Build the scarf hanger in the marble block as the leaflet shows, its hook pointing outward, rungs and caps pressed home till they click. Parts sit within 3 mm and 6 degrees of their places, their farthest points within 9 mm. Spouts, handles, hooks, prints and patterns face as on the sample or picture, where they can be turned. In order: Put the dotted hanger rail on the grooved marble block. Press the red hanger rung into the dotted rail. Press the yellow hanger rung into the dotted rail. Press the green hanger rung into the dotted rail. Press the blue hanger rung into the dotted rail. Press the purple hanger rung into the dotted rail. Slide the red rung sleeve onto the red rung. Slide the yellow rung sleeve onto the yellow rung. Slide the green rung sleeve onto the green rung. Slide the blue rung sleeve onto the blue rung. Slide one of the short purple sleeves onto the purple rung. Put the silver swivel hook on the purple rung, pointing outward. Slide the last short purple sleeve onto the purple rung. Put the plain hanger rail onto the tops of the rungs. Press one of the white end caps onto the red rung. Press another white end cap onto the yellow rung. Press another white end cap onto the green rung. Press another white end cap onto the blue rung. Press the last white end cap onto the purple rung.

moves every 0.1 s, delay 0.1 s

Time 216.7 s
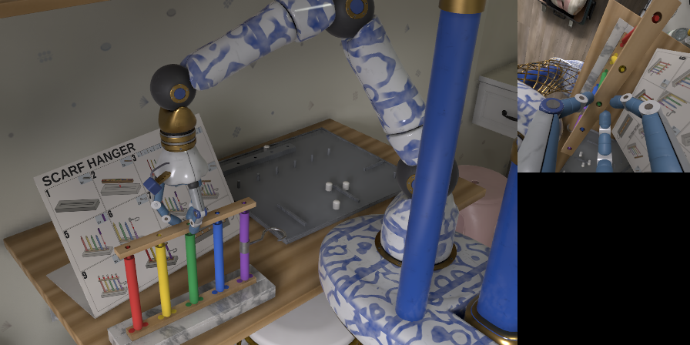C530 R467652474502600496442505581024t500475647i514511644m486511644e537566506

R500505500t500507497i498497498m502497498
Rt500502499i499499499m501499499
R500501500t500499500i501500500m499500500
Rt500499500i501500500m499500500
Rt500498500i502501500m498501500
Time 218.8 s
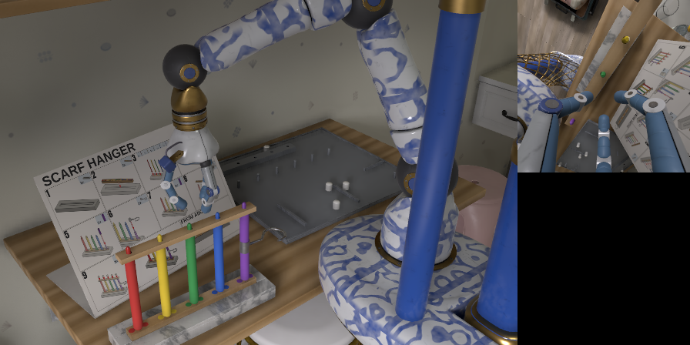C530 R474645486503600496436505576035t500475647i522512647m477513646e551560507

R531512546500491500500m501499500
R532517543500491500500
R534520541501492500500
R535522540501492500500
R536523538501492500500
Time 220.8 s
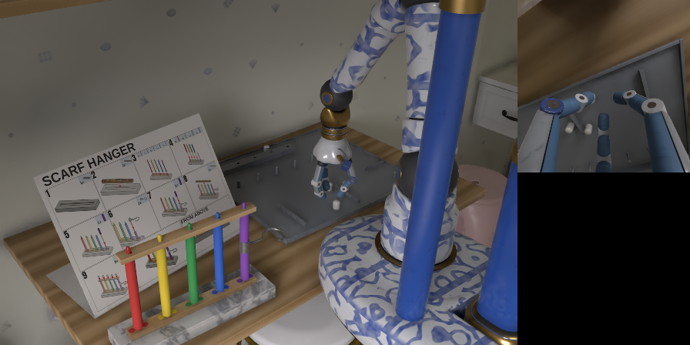C530 R548693567500600499404500527033t500475647i521512647m479512646e579564532

R507505508
R502502503
R500500501
hold
hold
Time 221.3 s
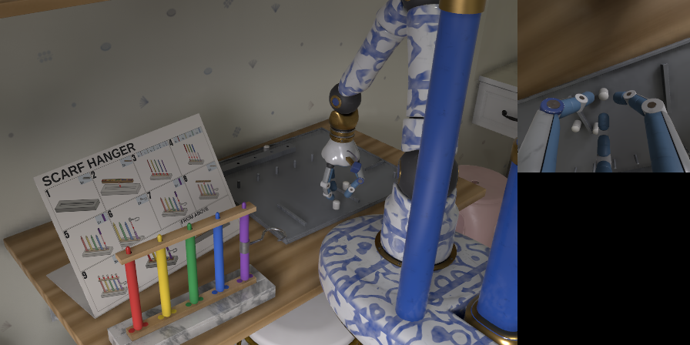C530 R551695570500600501403500525033t500475647i521512647m479512646e580565534

R500502500
R500505500
R500509501
R499513501t500503500i498498500m502499501
R499514501t500503499i497498499m502499499
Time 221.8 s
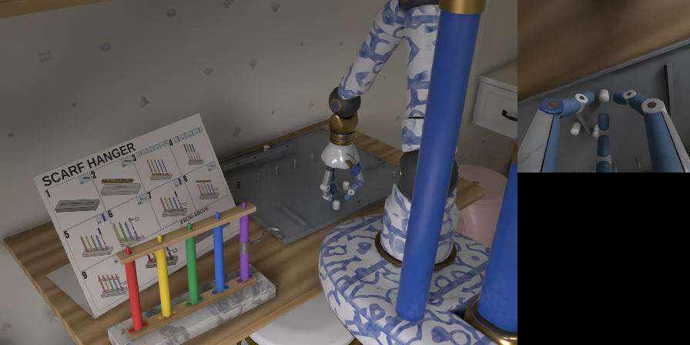C530 R550698570500600501403500525033t500476647i521512647m479512646e579567537

R500512500t500507498i492495497m507496497
R500508500t500501499i499499499m502499499
R500505500t500504498i495497498m505497498
R500502500t500498501i502502502m498501502
Rt500501500i498499500m501500500
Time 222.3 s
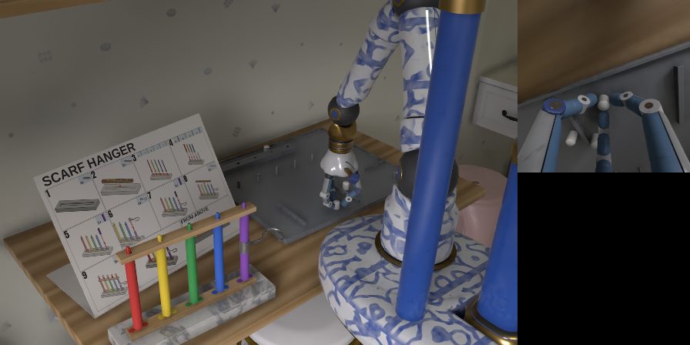C530 R550703570500600501403500525021t500481645i516509645m484509645e577569540

Rt500505499i494497498m505497498
Rt500500501i499500501m500500501
Rt500502501i498499501m501499501
Rt500501502m500500502
Rt500504501i497498501m502499501
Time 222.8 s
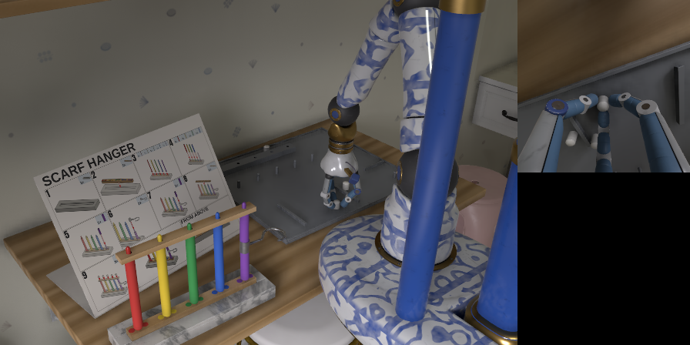C530 R550703570500600501403500525018t500483646i514508646m485509646e577569540

Rt500505500i497498500m503498500
Rt500503500i496497500m504498500
Rt500503499i498498499m502499499
Rt500507497i492495496m507496496
Rt500511494i488493492m512493493
Rt500512494i486492491m513492492
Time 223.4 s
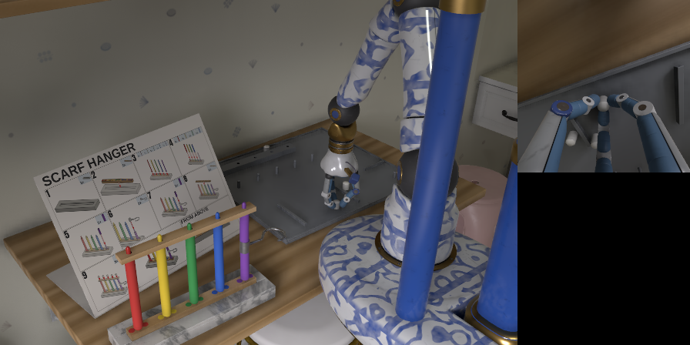C530 R550702570500600501403500525013t500485647i512507647m487508646e577569540

hold
hold
R499495499t500507496i492494495m509495495
R498489497
R492481491500499500500
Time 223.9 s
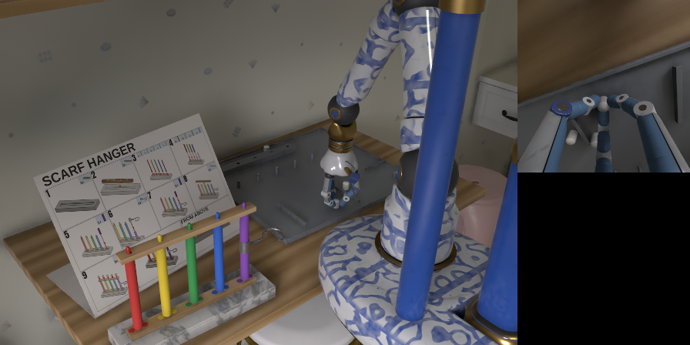C530 R550700570500600501403500525013t500485646i512507646m487507646e577568538

R485474484500498500500m508495496
R476471475500498500500
R470472468500497500500t500510496i489493494m510494495
R467475464500497500500t500511495i488492493m512493493
R465477463499497500500i487492493
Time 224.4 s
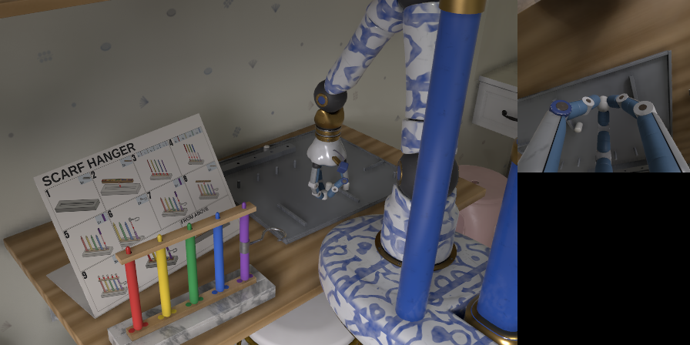C530 R537686556500600502402500520013t500486646i511507646m487507646e574560521

R465478463499497500500
R464479463499496500500
R464479462499496501500
R464479462499497501500
R464479463499497500500
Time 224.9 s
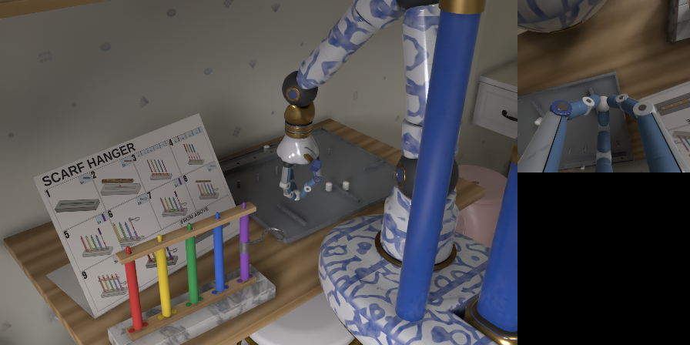C530 R518675536500600502401500514012t500486646i511507646m487507646e569556507

R463480463499496500500
R463480463499496501500
R464479462499497501500
R464479463499497500500
R463480463499496500500
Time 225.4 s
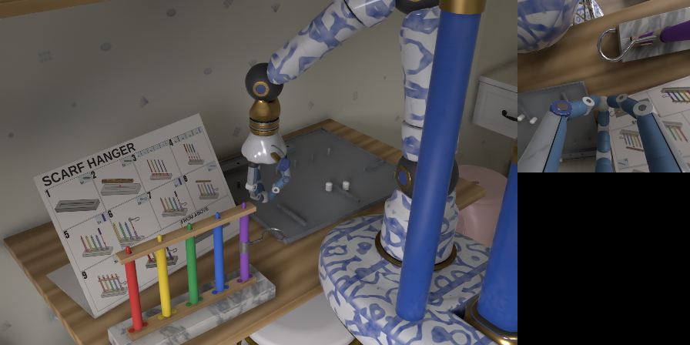C530 R499664517500600502400500508012t500486646i511507646m487507646e565556504

R463481463499496500500e483506514
R464481463500497501500e479507514
R464481463500497501500
R464481462499496500500
R464482462499496500500
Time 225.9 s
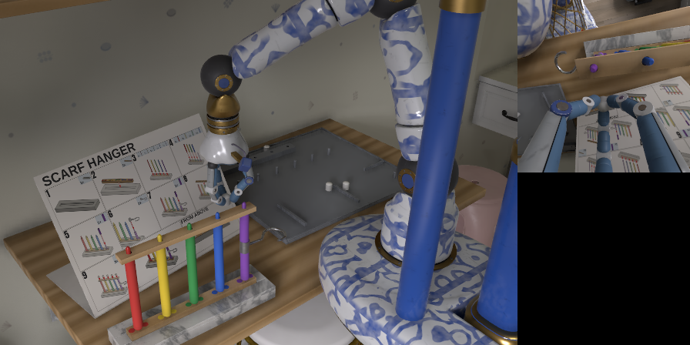C530 R480654497500600502400500502012t500486646i511507646m487507646e553560510

R464483462499497501500
R465484460500497501500
R466484459500497500500
R466486458500497500500
R466487458499497501500
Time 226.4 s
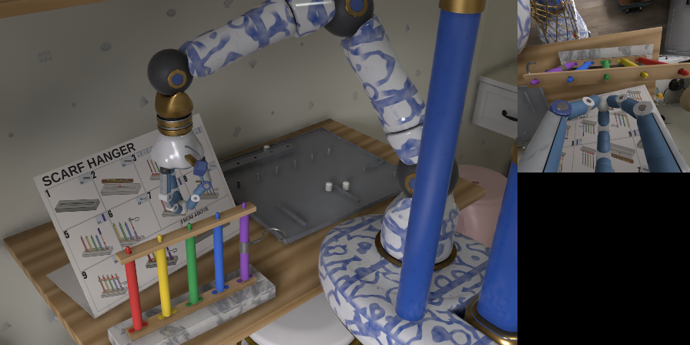C530 R461645476501600501400501496012t500486646i511507646m487507646e534569508

R466490458499497501500
R467493460500496501500
R472500465500497501500
R479506472500498501500
R488508484i488491492
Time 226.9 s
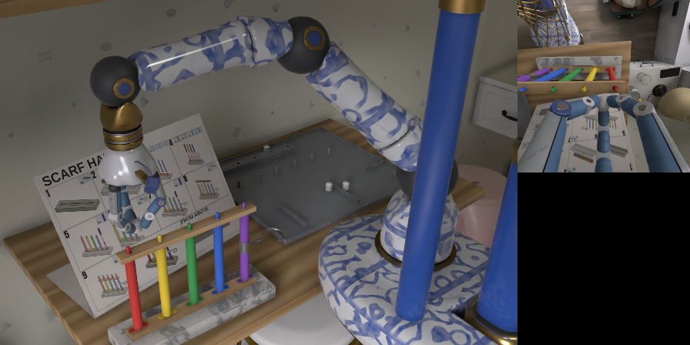C530 R445643457500600501400501491012t500486646i511507646m487507646e516581495

R494507494t500509496i490492494m510494495
R498504499t500507497i492493495m508496496
hold
hold
Rt500508496i491494495
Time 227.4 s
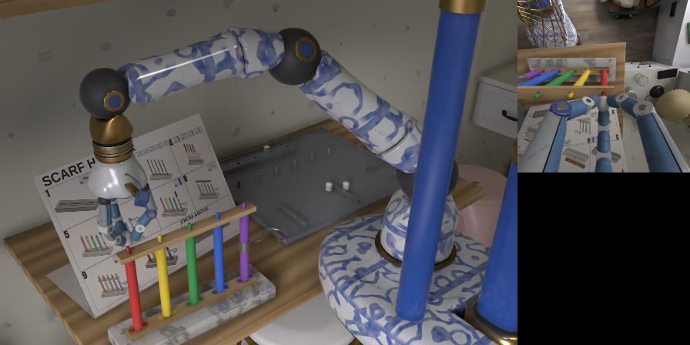C530 R444645455500600501400500491013t500485647i512506646m487507646e515583494

hold
hold
R500500500499500500500
R500502500
R500503500498500499500
R500504500497500499500e497504507
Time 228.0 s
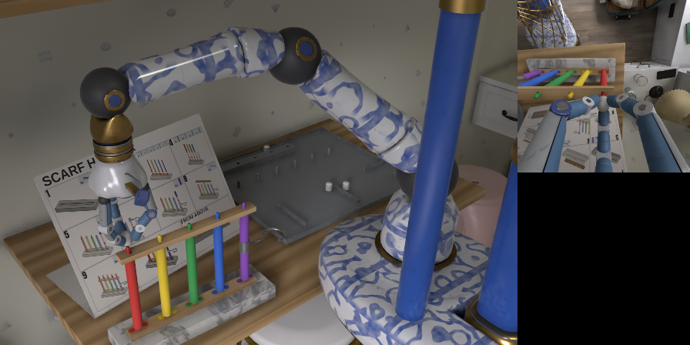C530 R444646455500600500400500491013t500485646i512507646m487508646e515583495

R500505500
R501506501
R501505500
R500504500
hold
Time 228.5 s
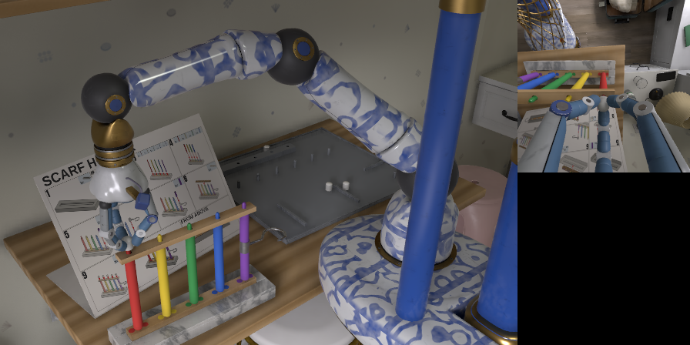C530 R444648455500600497400500491013t500485646i512507646m487508646e514584496

hold
hold
R500502500m507495496
R500504500t500506497i493495496m506496497
Rt500502499i498498499m502499499
